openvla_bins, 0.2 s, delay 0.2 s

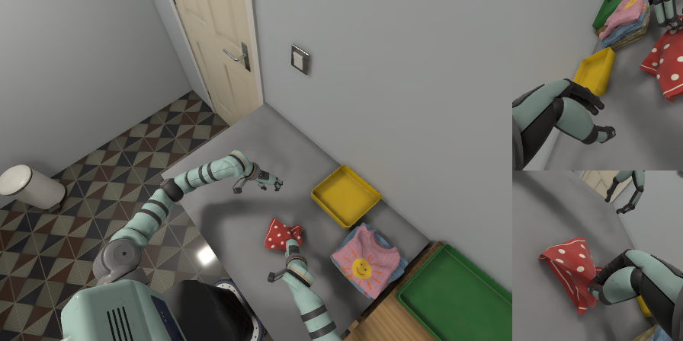R 121 289 875, 6 43 90, 5 -90 43, 0, tips 14 37 102, 14 49 105, 4 45 104. L 57 69 942, 17 47 87, -98 2 18, 31, tips 12 -17 105, 18 -60 105, 3 -61 105. Base. Camera 983, -11 -47 -88

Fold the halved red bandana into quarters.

128 131 127 128 127 129 0 128 128 128 128 128 128 128 128 128 142 141 125 128 134 138 97 128 128 128 128 128 128 128 128 128 128 128 128
